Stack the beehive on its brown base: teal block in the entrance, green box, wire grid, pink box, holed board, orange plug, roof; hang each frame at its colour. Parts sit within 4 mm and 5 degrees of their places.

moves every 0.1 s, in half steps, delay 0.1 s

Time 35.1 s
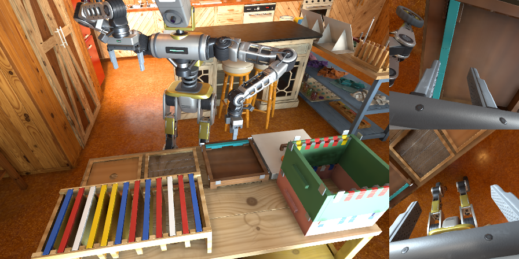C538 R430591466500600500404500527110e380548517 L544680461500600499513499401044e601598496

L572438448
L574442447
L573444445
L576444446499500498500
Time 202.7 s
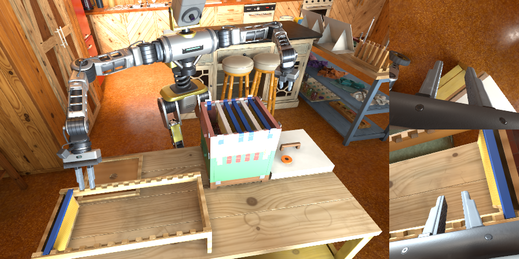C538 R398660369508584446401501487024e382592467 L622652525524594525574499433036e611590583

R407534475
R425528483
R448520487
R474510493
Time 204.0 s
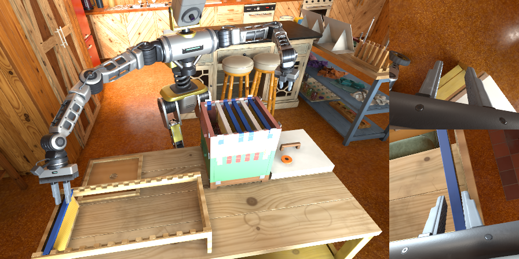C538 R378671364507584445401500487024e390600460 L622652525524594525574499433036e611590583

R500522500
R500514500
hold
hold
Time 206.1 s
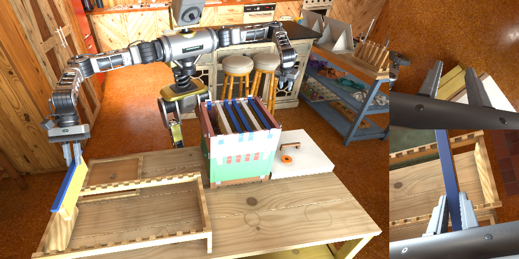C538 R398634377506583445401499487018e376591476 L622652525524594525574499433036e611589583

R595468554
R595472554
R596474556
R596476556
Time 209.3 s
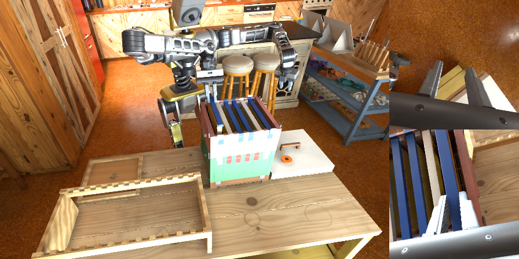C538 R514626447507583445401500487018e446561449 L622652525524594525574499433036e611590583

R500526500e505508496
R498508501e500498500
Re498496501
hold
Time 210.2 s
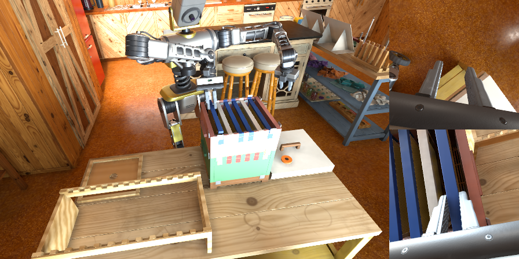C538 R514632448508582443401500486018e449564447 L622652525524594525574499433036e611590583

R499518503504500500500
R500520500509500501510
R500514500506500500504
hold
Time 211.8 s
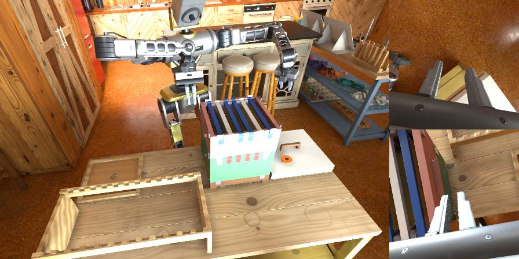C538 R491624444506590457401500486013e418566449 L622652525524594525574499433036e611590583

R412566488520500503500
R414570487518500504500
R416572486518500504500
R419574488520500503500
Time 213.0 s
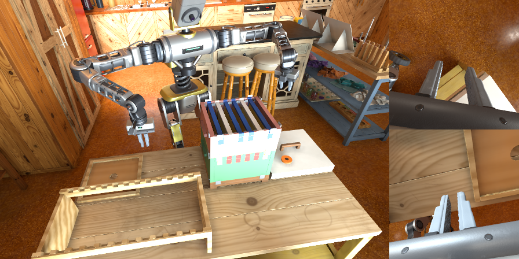C538 R436671435500600499401500487013e378593472 L622652525524594525574499433036e611590583

R416568482500500500500
R416566480
R414566481
R414564481
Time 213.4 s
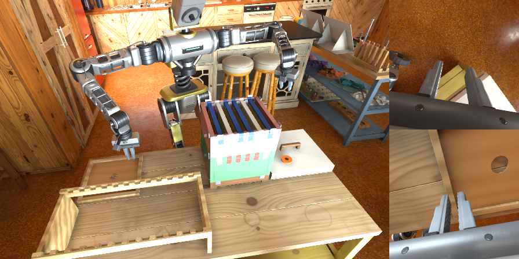C538 R415688430500600500401500487013e375595477 L622652525524594525574499433036e611590583

R416562480
R420558481
R437544485
R456530491
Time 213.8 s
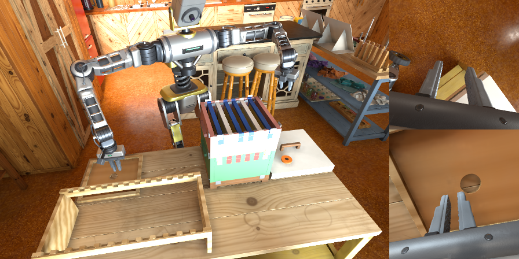C538 R399700426500600500401500487013e377596474 L622652525524594525574499433036e611590583

R477514496
R493504498
hold
hold
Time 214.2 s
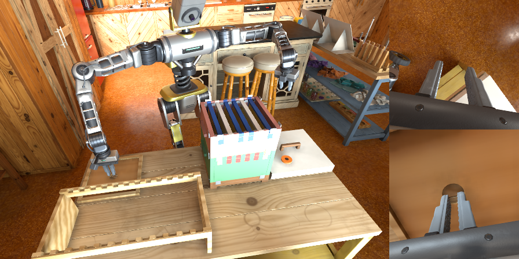C538 R393704424500600499401500487013e378597473 L622652525524594525574499433036e611590583

hold
hold
R503500501
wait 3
R501514502
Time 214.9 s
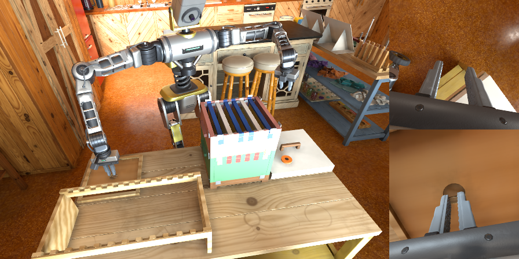C538 R394704424500600499401500487013e378597473 L622652525524594525574499433036e611590583

R501526502e510514492
R499530503500498500500
R499526503
R500516500
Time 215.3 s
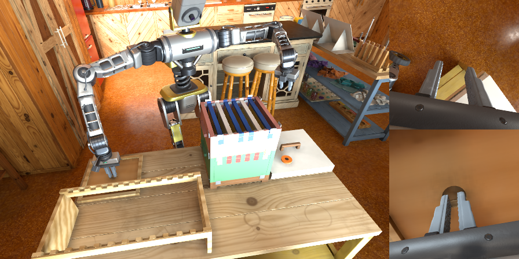C538 R394709425500600499401500486013e380600470 L622652525524594525574499433036e611590583

R500506500500500500522
hold
R500500500500502500500
hold
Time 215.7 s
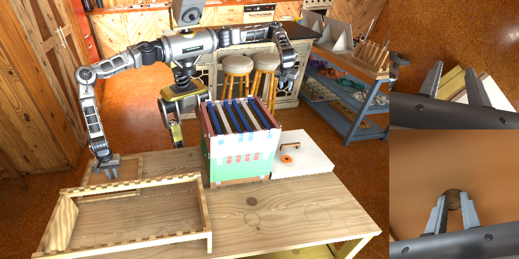C538 R394710425500600499401500486021e380600470 L622652525524594525574499433036e611590583

hold
hold
R500498500
R500480500
R504454500
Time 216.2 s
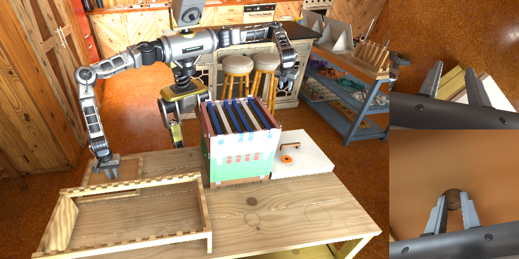C538 R394710425500600500401500487021e380600470 L622652525524594525574499433036e611590583

R523426500
R540410504
R553406504
R562408505
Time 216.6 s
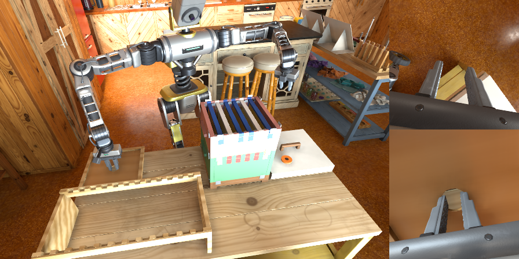C538 R399694426500600499401500487021e375596477 L622652525524594525574499433036e611590583

R566410505
R568412505
R570416506
R572416505
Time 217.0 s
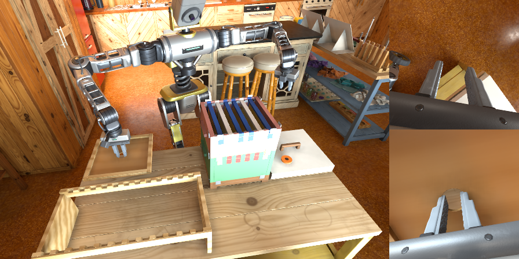C538 R414674427500600499401500487021e373594481 L622652525524594525574499433036e611590583

R574416504
R575418506
R577420507
R577420506
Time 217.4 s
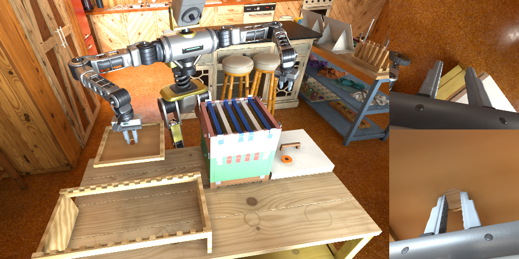C538 R430656429500600499401500487021e375593477 L622652525524594525574499433036e611590583

R579422505e537484450 Le498500501
R581426506e544476445 Le498500501
R586428507
R588430508
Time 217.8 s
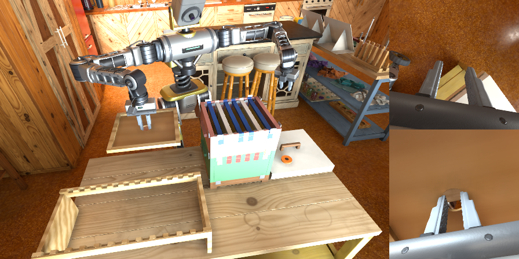C538 R447640430500600499401500487021e383590467 L622652525524594525574499433036e611590583

R590434507
R592440506e572464448
R595446508
R599450508
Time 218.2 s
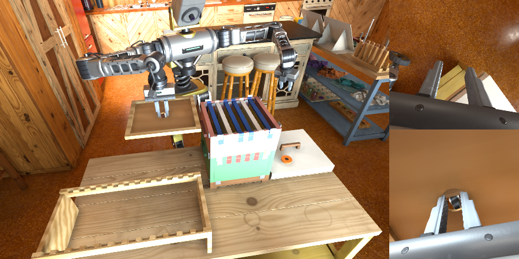C538 R467626432500600499401500487021e397584455 L622652525524594525574499433036e611590583

R603458508
R605468508
R607478507
R609486506e602476481
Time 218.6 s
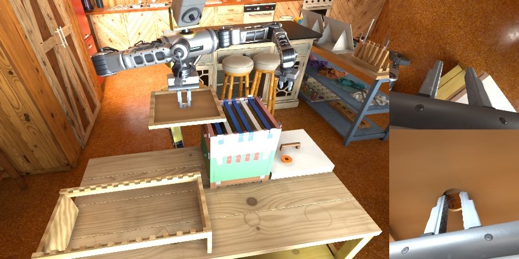C538 R490618434500600499401500487021e417577446 L622652525524594525574499433036e611590583

R610498508
R610506508
R607516507
R605524506
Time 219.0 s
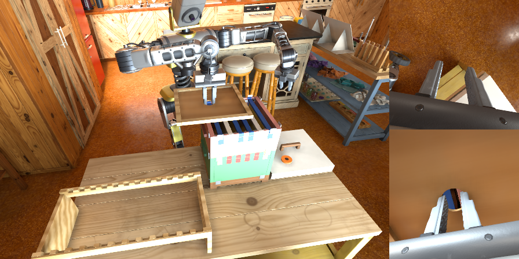C538 R516619437500600500401500487021e445574444 L622652525524594525574499433036e611590583

R603532507
R596536505e592512519
R573532503
R548522502
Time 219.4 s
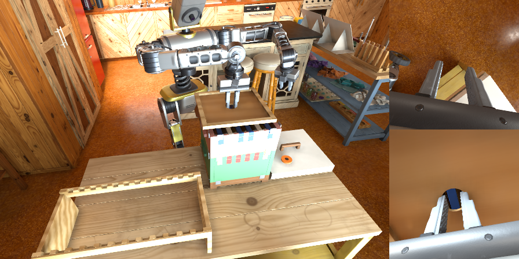C538 R535625438500600500401500487021e462576447 L622652525524594525574499433036e611590583

R522512501
hold
R499500498
hold
hold
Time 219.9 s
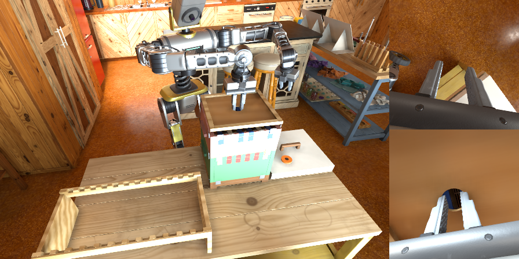C538 R539627439500600499401500487021e468578449 L622652525524594525574499433036e611590583

R500498500
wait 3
R500508500498498501500 L497506482500500500538
R499518498 L494514460
R499524496 L489526436499498503500e508490431
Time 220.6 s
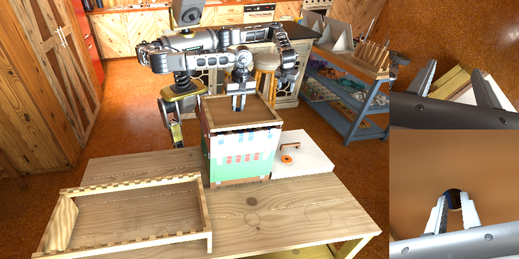C538 R539629438500600498401500486021e468579448 L622653521524594525574499433074e611590578

R499522498501500502490 L486534418494494507500e506492419
R500512500 L484536406486488509500e502498418
R501500502 L481540403481484513500e497506424
R500482500 L480542401478482517500
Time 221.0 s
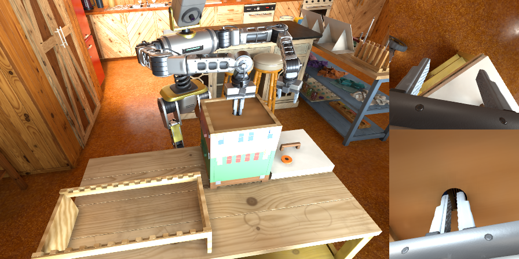C538 R539632438499600499401499486011e468580448 L618661502516597519579499439074e612589561

R496462500 L480544401478482517500
R475444496 L483544402476480515500
R449440494 L483544402475480514500
R423452488e423472484 L480542401475480514500
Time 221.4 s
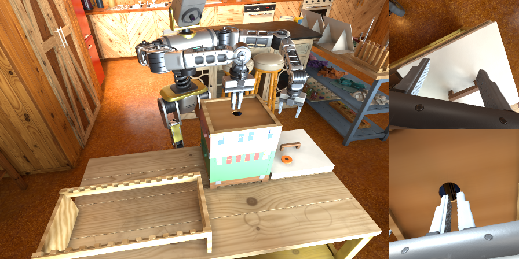C538 R534622437499600498401499486011e463576447 L615671480503600504587500451074e610595547

R407470485e408478483 L478544401475482514500
R398486483 L478544401474482512500
R396496483500500500540 L478544401474480510500
R398504485500500500540 L478544401473480508500
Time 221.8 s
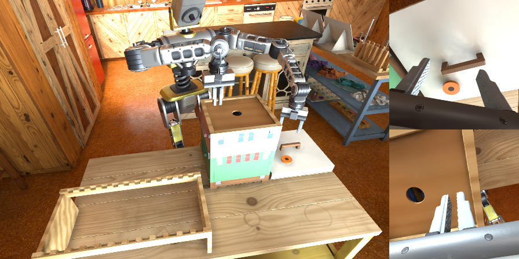C538 R515617434500600498401500486011e448573444 L611679461495599488593500462074e606601537

R398512485501500502540 L478546406473480508500e463540446
R400522484503500501540 L477548410477484506500
R401530486503500501538 L479546416481486505500
R405540486 L484536433488492502500
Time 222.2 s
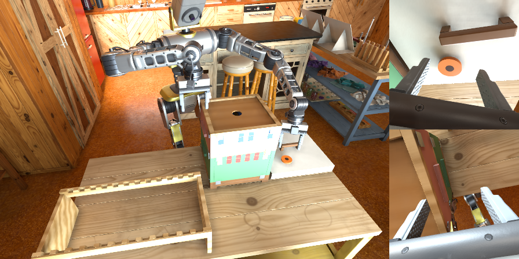C538 R494621430500600499401500486091e426577444 L606690441493595471597500475074e597610525

R410548487e417524524 L490524457494496500500
R415556489500500500500 L497512480
R417560490
R419564489
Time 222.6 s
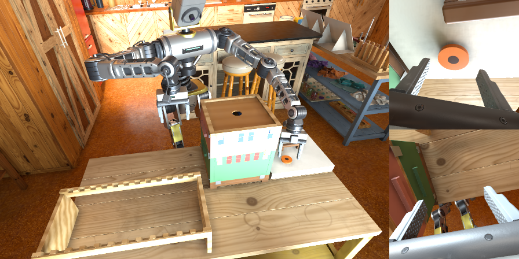C538 R474632427500600499401500486090e407583449 L604694433493594466598500478074e587616515

R421564489
R423564488
R428562490 L500500500
R446550492
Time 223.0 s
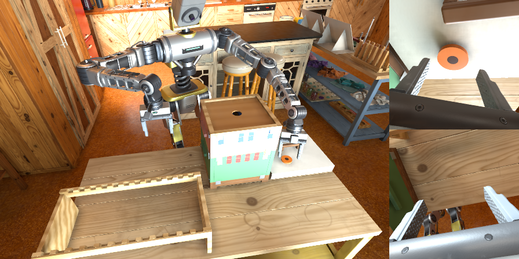C538 R457646425500600499401500486090e394589456 L604694433493594466598500478074e587616515

R464534496
R482516498
hold
hold
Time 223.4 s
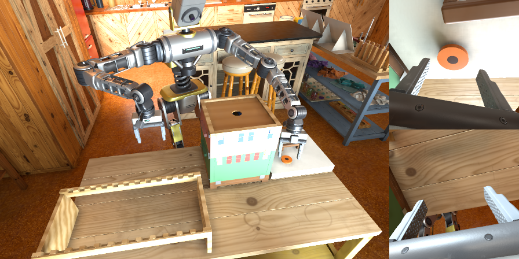C538 R450652424500600499401500486090e388592461 L604694433493594466598499478074e587616515

R502500499
L500502500
L497508503
L494514507
L496520506
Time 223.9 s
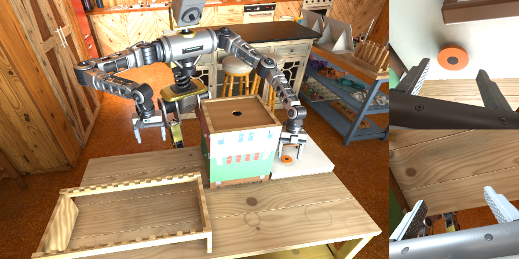C538 R450652424500600499401500486090e388592461 L604695433493594466598500478074e587617515

L498522501
L497514499
hold
hold
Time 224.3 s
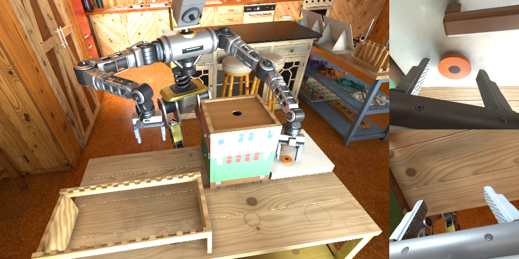C538 R450652424500600499401500486090e388592461 L603699434493594466598500478074e585619515

L503500501500500500460
L502500499500500500460
L500502500500500500460
L498502501500500500490
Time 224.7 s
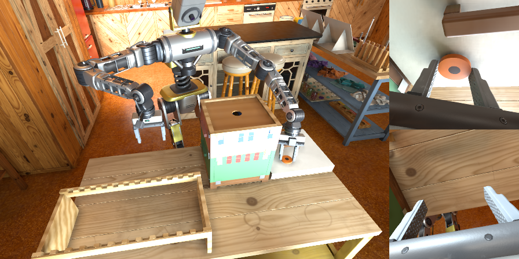C538 R450652424500600499401500486090e388592461 L604699434493594466598499478049e585619515

L498500501500500500490
L500494500500500500490
L500486500
L500472500
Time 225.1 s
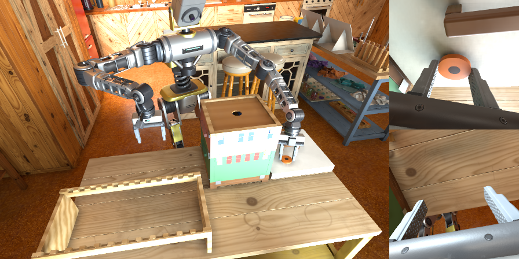C538 R450652424500600499401500486090e388592461 L603698434493594466598499478048e586619515

L500466500
L503476501
L500492500
hold
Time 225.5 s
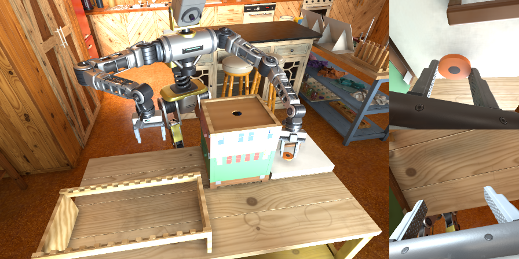C538 R450652424500600499401500486090e388592461 L603693434493594466598499478048e590615518

hold
L496480501
L494458502
L493430505e533450515
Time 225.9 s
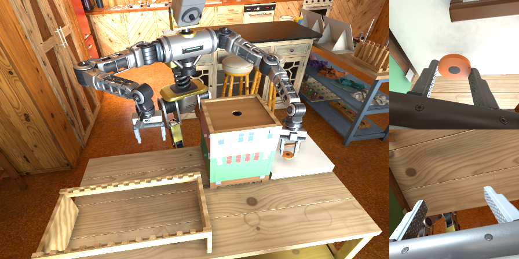C538 R450652424500600499401500486090e388592461 L603690434493594466598499478048e591614518

L488412507
L486400509
L486398507
L486396507
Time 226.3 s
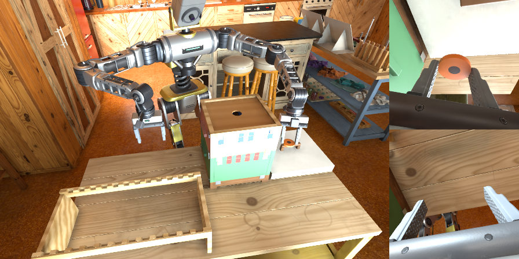C538 R450652424500600499401500486090e388592461 L600670435493594466598499478048e598603523

L484398508e515446518
L482398509e510444515
L480398510e506446511
L478400508
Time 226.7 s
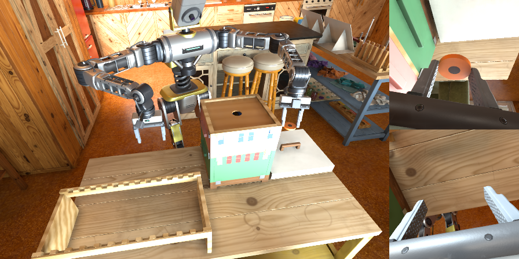C538 R450652424500600499401500486090e388592461 L597648437493594466598499478048e602591527

L470402507
L456410508
L443418506
L424434503
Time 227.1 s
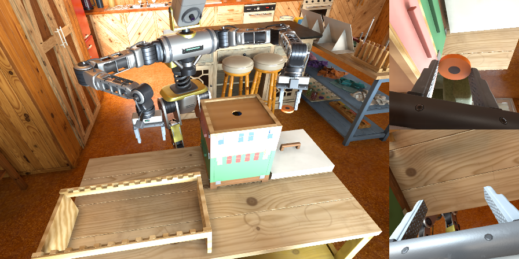C538 R450652424500600499401500486090e388592461 L589627439493594466598499478048e602581529

L410450499e479462482
L403470498
L399484497
L398498495
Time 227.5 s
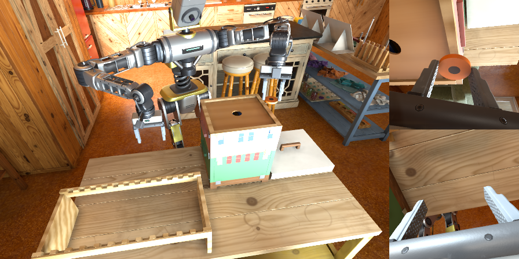C538 R450652424500600499401500486090e388592461 L569618439493594466598499478048e598574526

L398510495
L401522496e465492462
L409530497
L433528497
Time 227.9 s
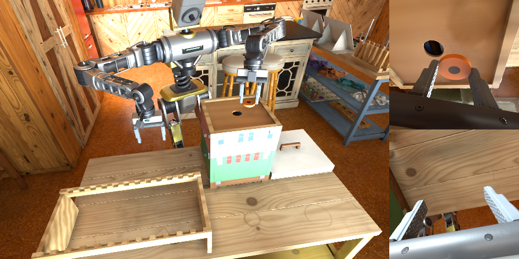C538 R450652424500600499401500486090e388592461 L547620437493594466598499478048e591572518

L454522498
L478510498
L494504500
hold
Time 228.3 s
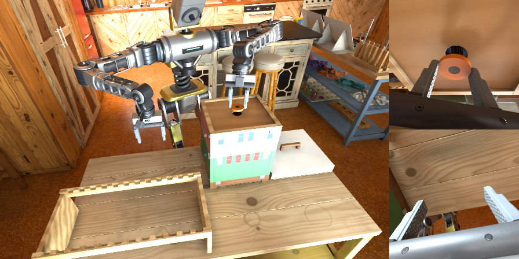C538 R450652424500600499401500486090e388592461 L539624437493594466598499478048e586572513

hold
L503514501
L503528503
L503530503
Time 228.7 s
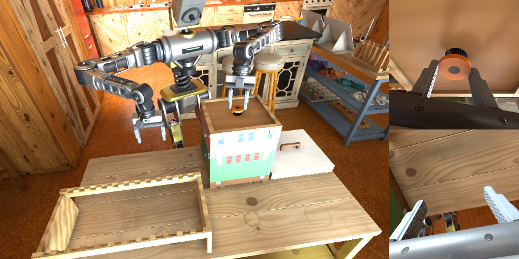C538 R450652424500600499401500486090e388592461 L539626437493594466598500478048e587573513

L501522502501500502518
L498512501
L500504500500500500500
hold
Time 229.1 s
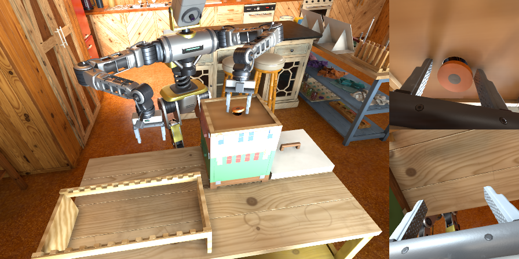C538 R450652424500600499401500486090e388592461 L539630437492594467598500478066e587576513

L500496500
L502480499
L506458500500502500500e498476507
L527440505502506499500
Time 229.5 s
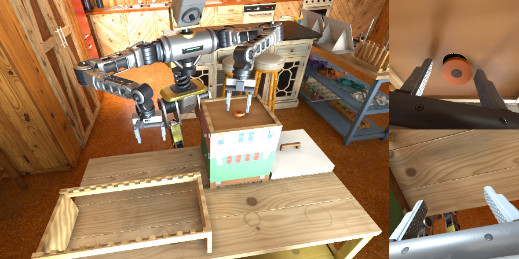C538 R450652424500600499401500486090e388592461 L540627437492594466597500478066e587575513

L555436510504512499500
L582454514506522498500
L597476515507530497478
L602500517509534497500
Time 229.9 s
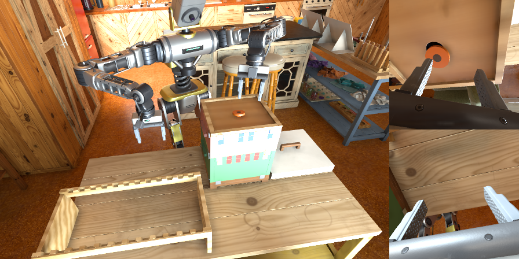C538 R450652424500600499401500486090e388592461 L553616440490595470594500466066e591571519

L602514517511536494500e524514525
L599532519511538494500
L594546518508538493500
L585564517508536493500
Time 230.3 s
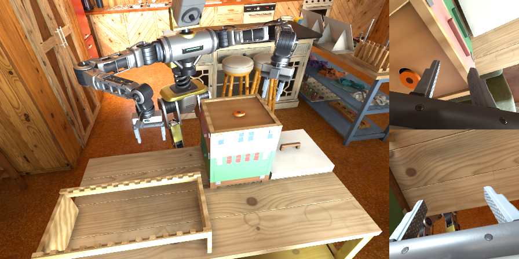C538 R450652424500600499401500486090e388592461 L575620444486597481581500442044e597575524

L575576517507536491500
L562588513507536491500
L556592513505536492500e504534499
Re499494503 L550596513505536492500
